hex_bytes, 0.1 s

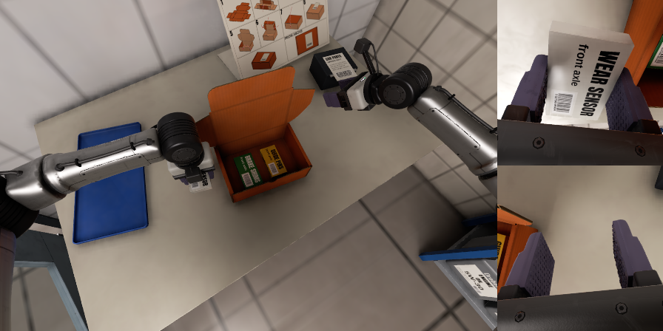R 239 499 438, -48 71 52, 73 0 68, 56. L -130 556 226, 0 100 -1, 97 0 26, 53. Base. Head -6 66. Camera 677, 0 91 41, 100 0 0

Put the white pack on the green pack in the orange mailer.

80080080080080080067282F9567F87F87F27C089F800800800800800
